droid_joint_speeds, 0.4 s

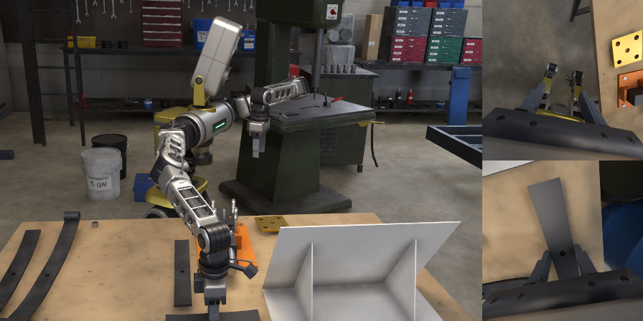R joints 93 66 -120 33 -66 76 -65, 409 -667 22, 0 -1 -100, 50 -87 1, 44. L joints 112 27 -83 131 -65 90 -72, 249 56 196, 0 0 -100, 5 -100 0, 64. Torso joints 389. Base. Camera 782 -1467 720, -35 88 -33, 92 38 3

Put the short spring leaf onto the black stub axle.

[0.95, 0.64, 0.01, 1.18, -0.76, 0.51, 0.62, 0.69, 0.00, -0.01, 0.00, -0.01, 0.00, 0.00, 0.00, 0.42, 0.000, 0.000, 0.000, 0.000]
